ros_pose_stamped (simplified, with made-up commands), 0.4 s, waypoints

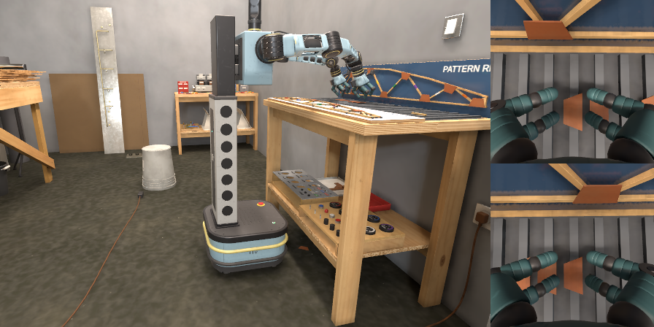R 681 -24 883, 43 0 -91, 0 -100 0, 33, tips 19 -25 109, 19 25 109, -19 25 110, -19 -25 109. L 680 201 882, 42 0 -91, 0 -100 0, 33, tips 19 25 109, 19 -25 109, -19 -25 109, -19 25 109. Base. Camera -357 -1500 998, 23 93 -28, 97 -24 0
right_pose: {position: {x: 0.6807, y: -0.0238, z: 0.8826}, orientation: {x: 0.976, y: 0.000, z: 0.218, w: 0.002}}
right_gripper: {position: 0.0333}
right_thumb: {thumb_x: 0.0186, thumb_y: -0.0248, thumb_z: 0.1091}
right_index: {index_x: 0.0186, index_y: 0.0246, index_z: 0.1094}
right_middle: {middle_x: -0.0186, middle_y: 0.0247, middle_z: 0.1096}
right_ring: {ring_x: -0.0186, ring_y: -0.0250, ring_z: 0.1094}
left_pose: {position: {x: 0.6799, y: 0.2011, z: 0.8823}, orientation: {x: 0.976, y: -0.001, z: 0.217, w: 0.000}}
left_gripper: {position: 0.0331}
left_thumb: {thumb_x: 0.0186, thumb_y: 0.0247, thumb_z: 0.1091}
left_index: {index_x: 0.0186, index_y: -0.0246, index_z: 0.1094}
left_middle: {middle_x: -0.0186, middle_y: -0.0249, middle_z: 0.1091}
left_ring: {ring_x: -0.0186, ring_y: 0.0246, ring_z: 0.1093}
base: {forward: 0.0000, left: 0.0000, turn_left: 0.000}

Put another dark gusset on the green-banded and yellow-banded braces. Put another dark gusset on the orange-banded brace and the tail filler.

right_pose: {position: {x: 0.6798, y: -0.0257, z: 0.8838}, orientation: {x: 0.976, y: 0.000, z: 0.218, w: 0.002}}
right_gripper: {position: 0.0326}
right_thumb: {thumb_x: 0.0186, thumb_y: -0.0241, thumb_z: 0.1094}
right_index: {index_x: 0.0186, index_y: 0.0248, index_z: 0.1091}
right_middle: {middle_x: -0.0186, middle_y: 0.0250, middle_z: 0.1095}
right_ring: {ring_x: -0.0186, ring_y: -0.0255, ring_z: 0.1092}
left_pose: {position: {x: 0.6801, y: 0.1989, z: 0.8824}, orientation: {x: 0.976, y: -0.001, z: 0.217, w: 0.001}}
left_gripper: {position: 0.0333}
left_thumb: {thumb_x: 0.0186, thumb_y: 0.0248, thumb_z: 0.1091}
left_index: {index_x: 0.0186, index_y: -0.0247, index_z: 0.1091}
left_middle: {middle_x: -0.0186, middle_y: -0.0256, middle_z: 0.1090}
left_ring: {ring_x: -0.0186, ring_y: 0.0250, ring_z: 0.1093}
base: {forward: -0.0001, left: 0.0007, turn_left: 0.000}
